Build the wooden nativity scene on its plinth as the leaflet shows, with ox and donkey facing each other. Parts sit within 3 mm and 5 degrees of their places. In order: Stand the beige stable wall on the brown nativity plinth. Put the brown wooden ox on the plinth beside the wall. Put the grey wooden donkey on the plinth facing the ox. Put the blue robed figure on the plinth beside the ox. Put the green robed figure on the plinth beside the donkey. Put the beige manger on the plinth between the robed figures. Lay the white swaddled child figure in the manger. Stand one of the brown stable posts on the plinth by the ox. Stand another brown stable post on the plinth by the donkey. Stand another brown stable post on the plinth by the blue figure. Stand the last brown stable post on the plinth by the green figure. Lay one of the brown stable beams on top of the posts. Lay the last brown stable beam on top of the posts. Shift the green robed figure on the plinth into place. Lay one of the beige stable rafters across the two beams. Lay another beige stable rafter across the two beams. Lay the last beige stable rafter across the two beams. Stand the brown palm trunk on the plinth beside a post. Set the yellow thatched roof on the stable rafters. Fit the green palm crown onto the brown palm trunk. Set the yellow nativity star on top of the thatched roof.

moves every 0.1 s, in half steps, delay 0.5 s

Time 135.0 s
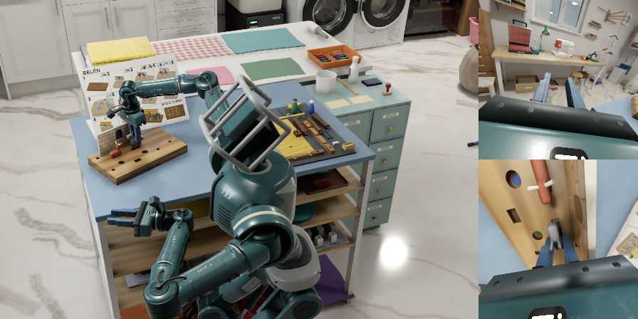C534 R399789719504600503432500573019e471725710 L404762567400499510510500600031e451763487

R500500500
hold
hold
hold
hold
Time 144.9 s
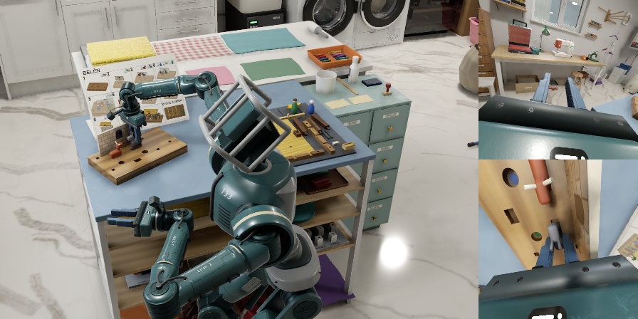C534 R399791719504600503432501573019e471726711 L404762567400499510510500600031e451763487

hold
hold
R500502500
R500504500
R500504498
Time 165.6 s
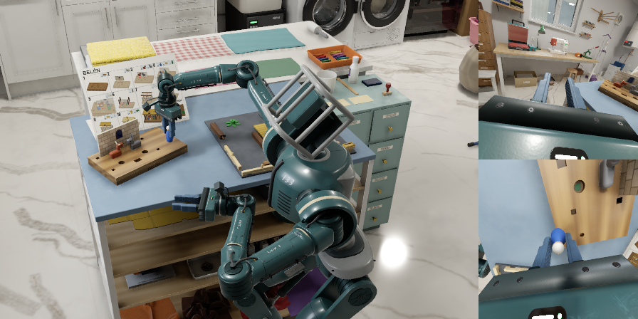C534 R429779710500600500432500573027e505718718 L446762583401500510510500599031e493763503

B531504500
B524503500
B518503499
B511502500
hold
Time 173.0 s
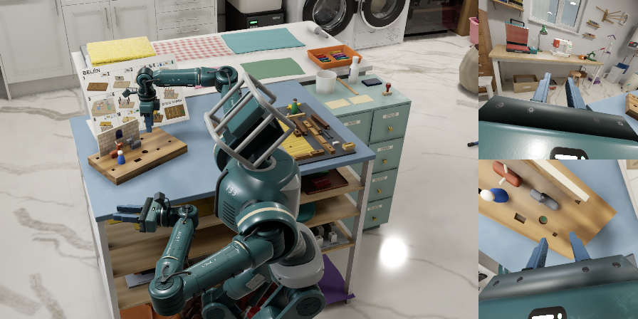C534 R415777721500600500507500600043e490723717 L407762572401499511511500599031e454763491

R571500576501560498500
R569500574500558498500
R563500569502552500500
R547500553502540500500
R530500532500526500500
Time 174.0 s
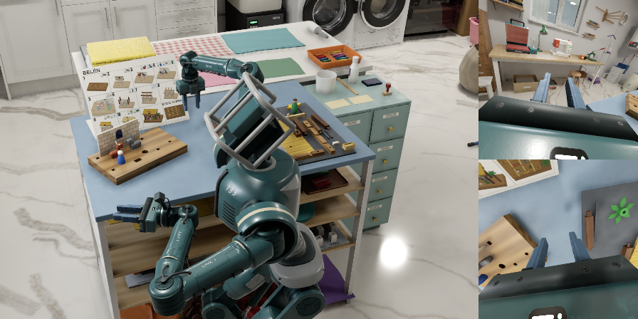C534 R452777762500600500592500539043e511718715 L407762572401499511511500599031e454763491

B492499500
B484498500
B475497500
B466496500
B458495500
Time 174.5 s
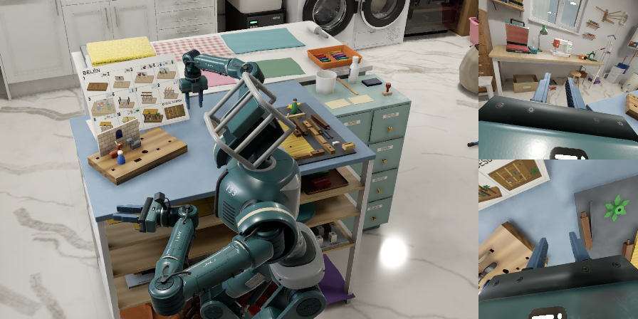C534 R454777764500600500594500533043e511718715 L407762572401500511511500599031e454763491

B452494500
B447493499
B442493499
B437493500
B434492500
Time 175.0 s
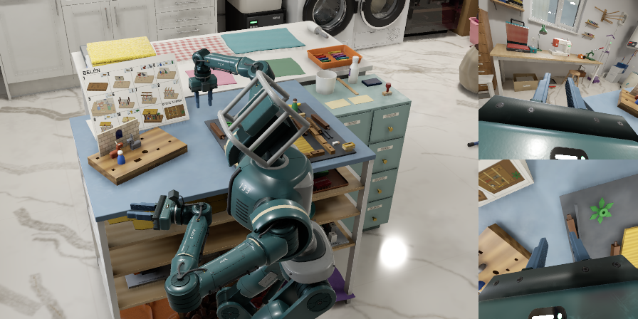C534 R466777767500600500594499533043e521718717 L419762575401500511511500599031e464763494

B432491500
B432491500
B432492500
B433492499
B435492499
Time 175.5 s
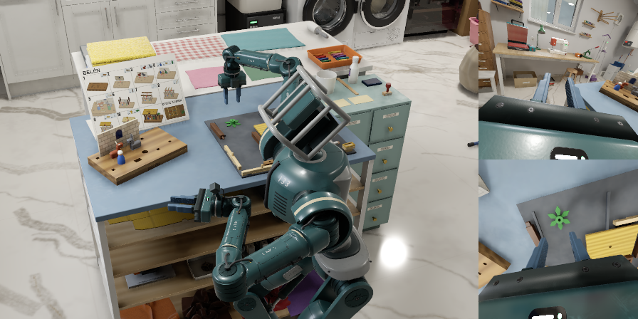C534 R501777777500600500594500533043e558718728 L454762585401499511511500599031e500763505

B439493500
B444494500
B450494500
B456494500
B463495500
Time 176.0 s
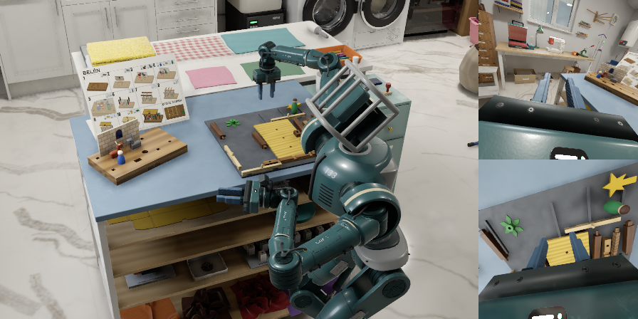C534 R534777786500600500594500533043e587718736 L486762595401499511511500599031e529763513

B470497499
B478498499
B487498500
hold
hold
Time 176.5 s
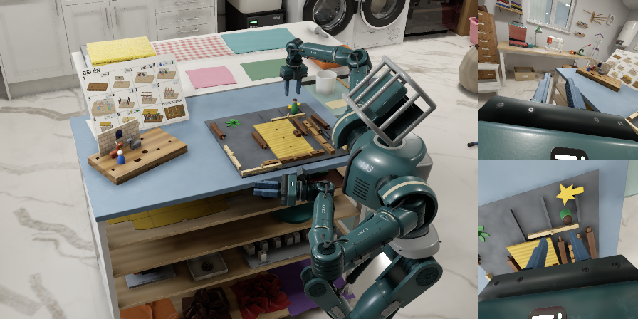C534 R563777795500600500594500533043e620718746 L516762603401499511511500599031e562763523

hold
hold
hold
hold
hold
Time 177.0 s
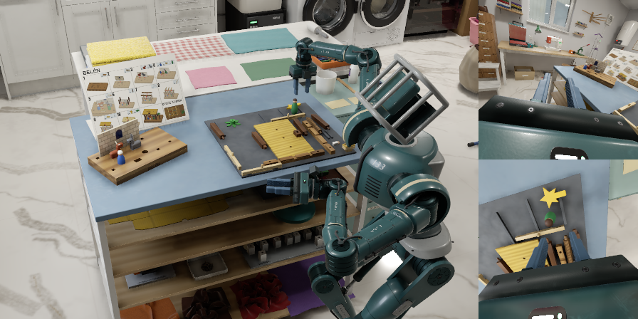C534 R569777797500600500594500533043e626718747 L522762605401499511511500599031e568763524

R495506503
R490514509
R483522514500498500500
R479526517
R481524515
R486516511
R493506506
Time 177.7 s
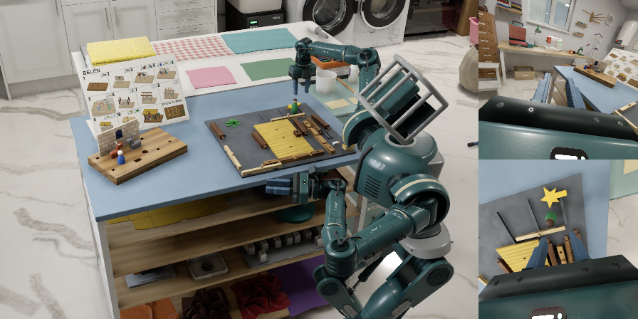C534 R569777797500600500594500533043e625718748 L522762605401499511511500599031e568763524

hold
hold
hold
hold
hold
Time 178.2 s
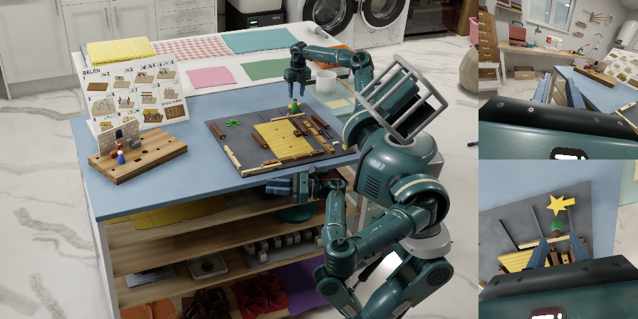C534 R564783801500600500594500534043e620723750 L522762605401500511511500599031e568763524

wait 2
R500508500498498500500
R498518500
R498530500
R498538499
R500540498
R500538500
R500530500
R500522500
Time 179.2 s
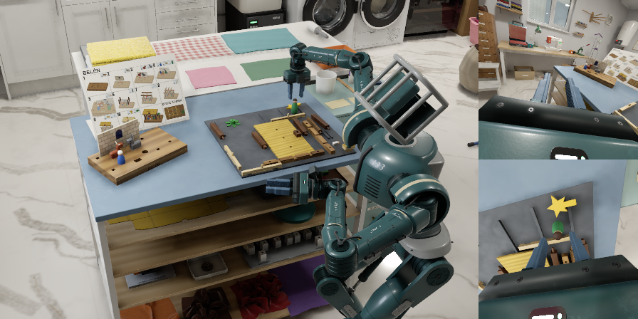C534 R564785801500600499594500535043e619724751 L522762605401499511511500599031e568763524

R500514500
R500508500
hold
hold
hold
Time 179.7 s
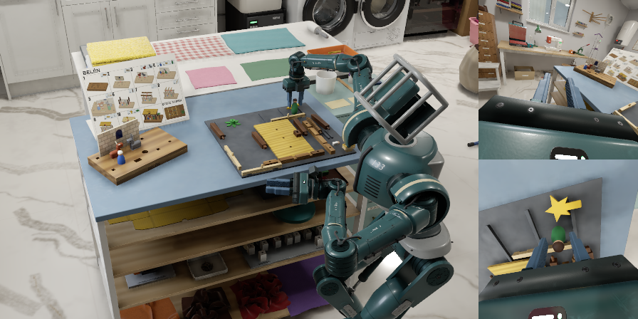C534 R563795801500600499594500535043e619726752 L522762605401499511511500599031e568763524

R500500500500500500460
R500500500500500500460
R500500500500500500460
hold
hold
hold
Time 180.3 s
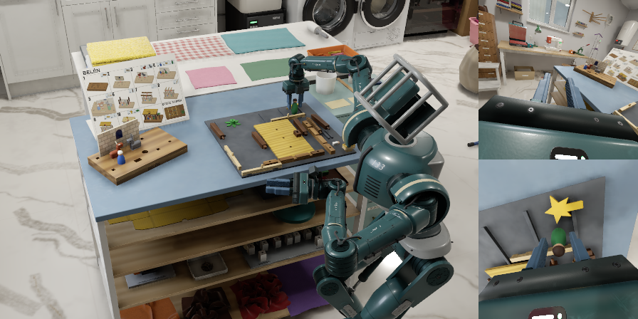C534 R563797801500600499594500535043e619727752 L522762605401499511511500599031e568763524

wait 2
R500492500
R500480500
R500464500
R500454498500498500500
R491454486500496500500
R479462470500494500500
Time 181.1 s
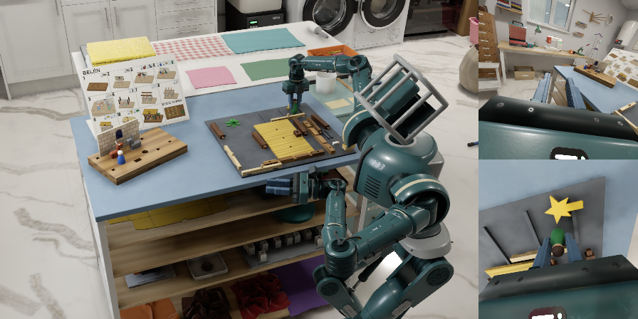C534 R563797800500600499594500535027e619727752 L522762605401499511511500599031e568763524

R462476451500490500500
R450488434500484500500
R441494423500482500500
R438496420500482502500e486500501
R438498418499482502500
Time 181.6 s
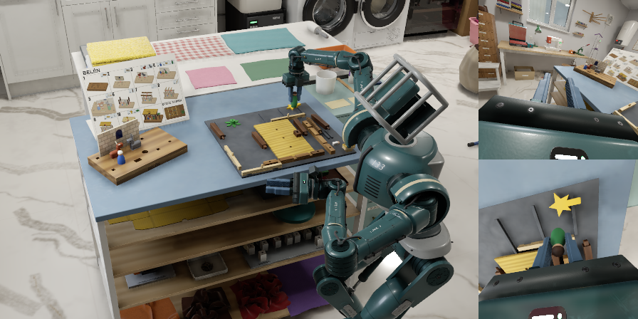C534 R561786797500600500593500537027e619723751 L522762605401499511511500599031e568763524

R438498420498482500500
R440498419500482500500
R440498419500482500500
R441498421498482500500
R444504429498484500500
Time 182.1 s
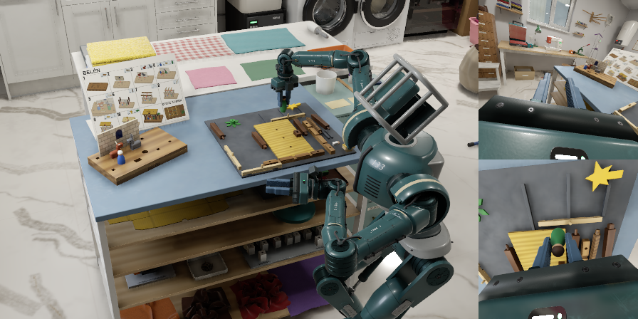C534 R546784777500600500586500552027e616721750 L522762605401499511511500599031e568763524

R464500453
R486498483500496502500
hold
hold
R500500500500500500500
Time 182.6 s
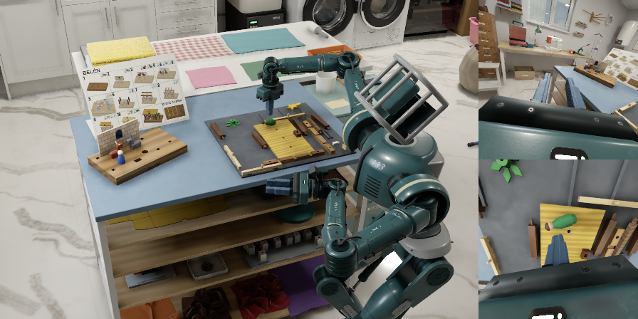C534 R531783757500600500577500564000e607722750 L521762605401500511511500599031e568763524

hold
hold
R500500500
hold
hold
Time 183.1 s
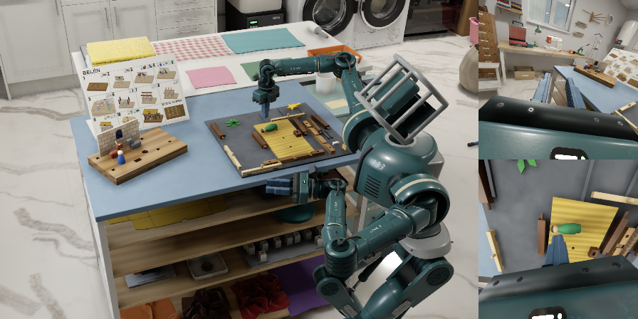C534 R528783753500600500575500567000e603723750 L522762605401499511511500599031e568763524

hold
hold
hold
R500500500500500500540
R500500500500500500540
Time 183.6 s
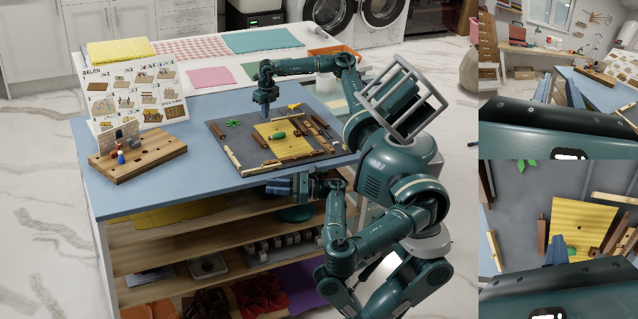C534 R528783753500600500575500567000e603723750 L522762605401499511511500599031e568763524

R500500500500500500540
R500500500500500500540
R500500500500500500540
R500500500500500500534
hold
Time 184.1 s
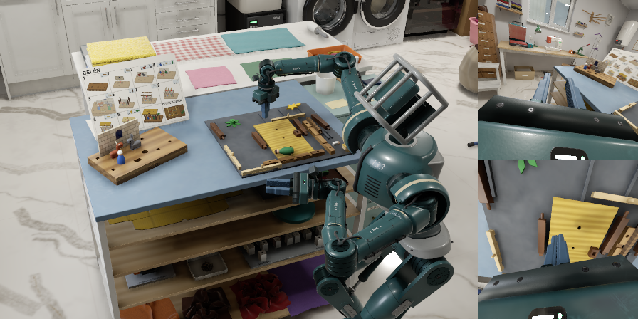C534 R528783753500600500575500567009e603722750 L522762605401499511511500599031e568763524

hold
hold
hold
hold
hold
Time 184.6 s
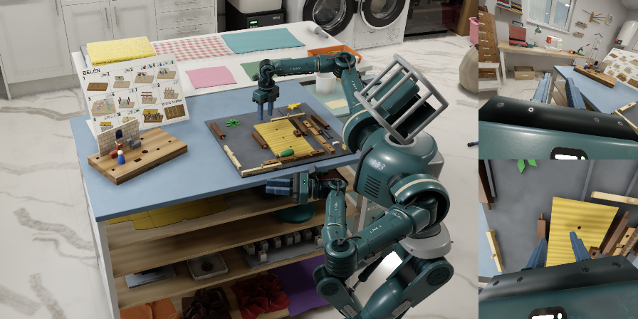C534 R528783753500600500575500567049e603722750 L522762605401499511511500599031e568763524

R500496500 L500496500
R500484500e500484500 L500484500e500484500
R500468500e500466500 L500468500e500466500
R500454500e500456500 L500454500e500456500
R500448500e500454498 L500448500e500452500
R500450500e500456498 L500450500e500454500
R500458500e500460500 L500458500e500460500
R500462500e500460500 L500462500e500462500
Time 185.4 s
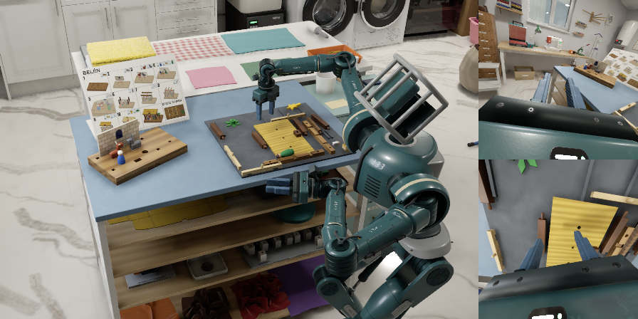C534 R528782753500600500575500567061e603721750 L521760605401500511511500599031e568762524

R500464500e500462500 L500464500e500462500
R500470500e499466502 L500472500e500466500
Re499478502 L500486500e500480500
hold
hold
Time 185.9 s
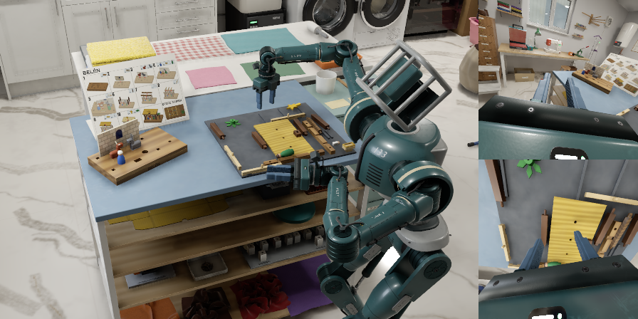C534 R528768753500600500575500567061e603707749 L522746605401499511511500599031e568748524

hold
hold
R503504485497494497500
R507510468494486493481
R514520445491474488500
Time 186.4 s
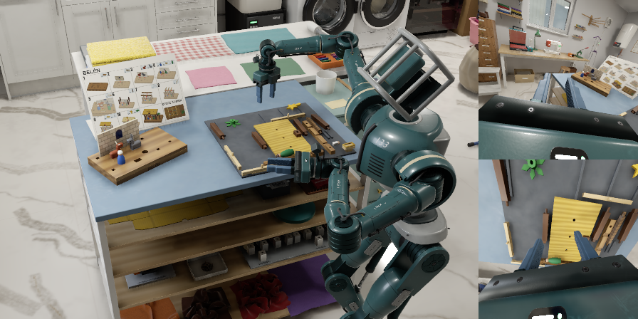C534 R528763753500600500575500567061e603702750 L522742605401500511511500599031e568743524

R520526426488466484500
R523532415485460481500
R529532413487456478500
R534532418488452474500
R535530422487450472500
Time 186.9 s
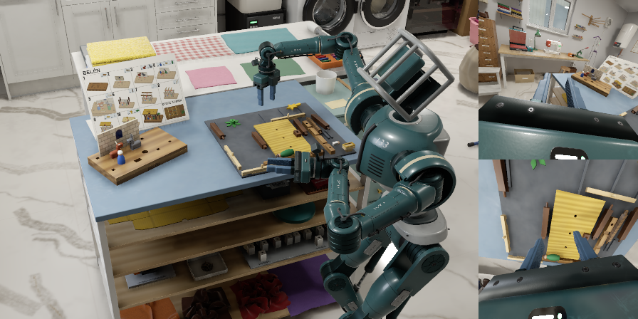C534 R529764748503600498569499572054e602702750 L521742605401499511511500599031e568743524

R535528430489448472500
R535524440493448471500
R530520452497450470500
R526518461499450469500
R520516471501452471500
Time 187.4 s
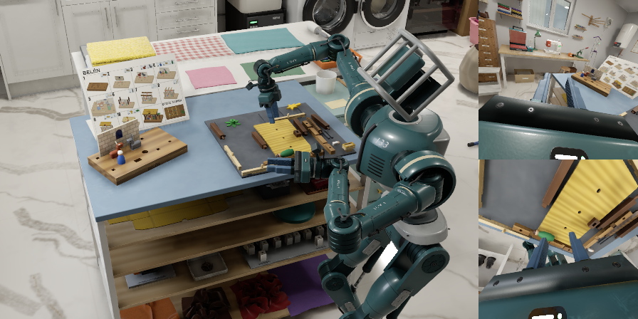C534 R538774723530595492529498596042e592704747 L522742605401499511511500599031e568743524

R513512478504456474500
R507508486504466481500
R504506493502478489500
R501502498501490496500
R500500500
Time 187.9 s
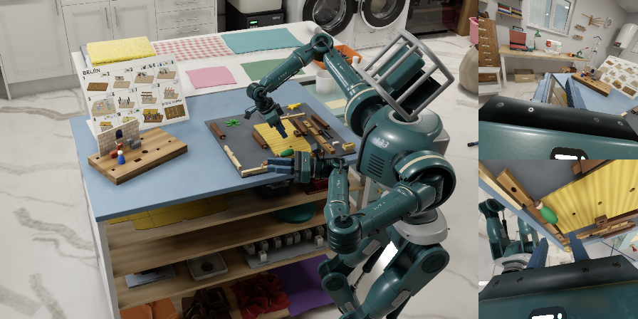C534 R545779712554584509485499599042e578700739 L521742605401500511511500599031e568743524

R500500500500500500500
hold
hold
hold
hold
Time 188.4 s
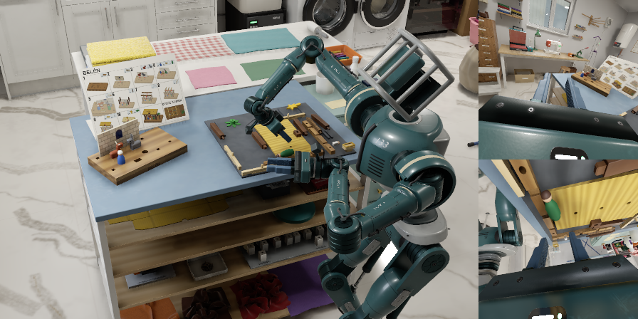C534 R547781709560576524462500593042e567698730 L522742605401499511511500599031e568743524

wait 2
R500508500497498505497
R502520501496494509500
R504532501493492514500
R504542499491490516500
R504544499495492513500
R502542500496496509500
R500536500
R500530500
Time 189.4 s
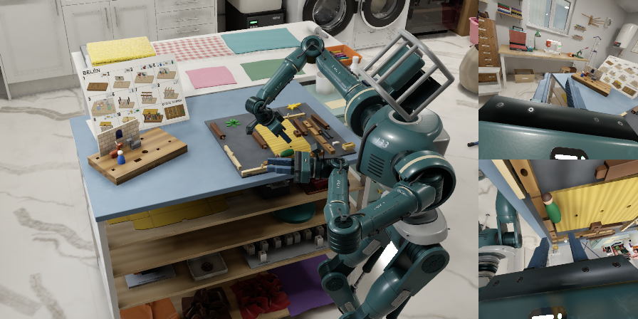C534 R547783709557579524461500592039e568699731 L521742605401499511511500599031e568743524

R500522498
R500516498
R500512500
hold
R500502500
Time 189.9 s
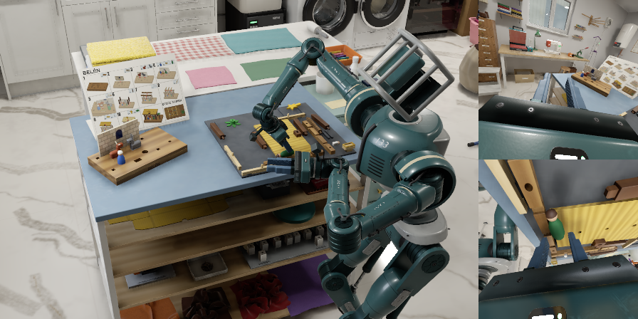C534 R548794709547585523456500590039e569702734 L522742605401499511511500599031e568743524

hold
hold
hold
R500500502
R499500504
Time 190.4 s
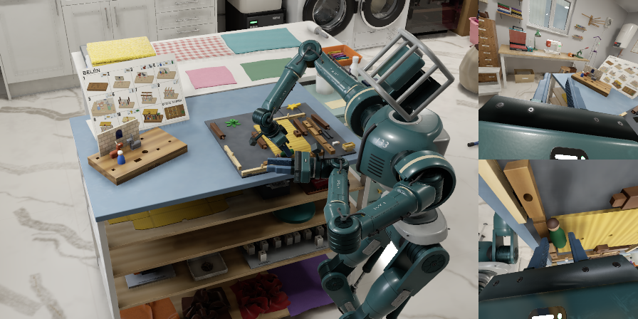C534 R548798709547585523456500590039e567704733 L521742605401499511511500599031e568743524

R497500507
R498500509
R498500509
R496500509
R496500509502500500500
R496500509
R497500507
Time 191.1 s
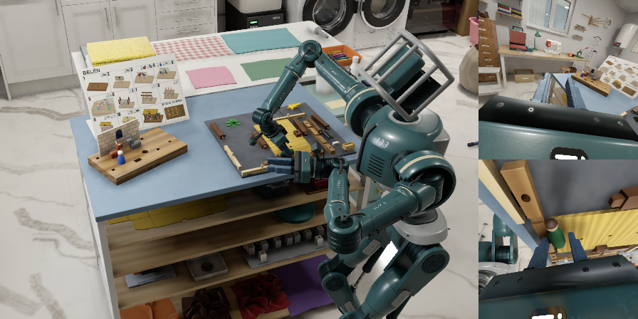C534 R548798710547585523456500590039e568704734 L522742605401499511511500599031e568743524

R497500507
hold
hold
hold
hold
